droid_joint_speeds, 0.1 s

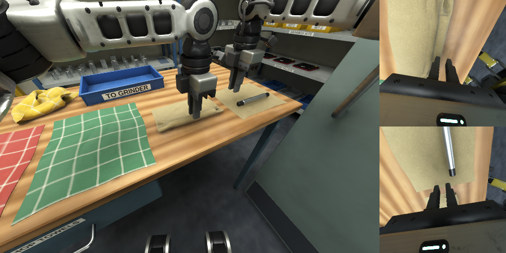R joints 118 27 -113 69 -64 90 -77, 536 -182 917, 0 0 -100, -91 -41 0, 15. L joints 109 7 -93 83 108 -92 10, 423 -32 896, 0 0 -100, -91 -41 0, 15. Torso joints 242. Base. Head -3 43. Camera 123 -4 1120, 73 -4 -68, -5 -100 0

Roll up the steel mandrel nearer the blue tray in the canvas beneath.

[0.00, 0.00, 0.00, 0.00, 0.00, 0.00, 0.00, 0.86, -0.05, -0.07, -0.02, -0.04, -0.04, 0.04, 0.02, 0.86, 0.000, 0.000, 0.000, 0.00, 0.00, 0.00]
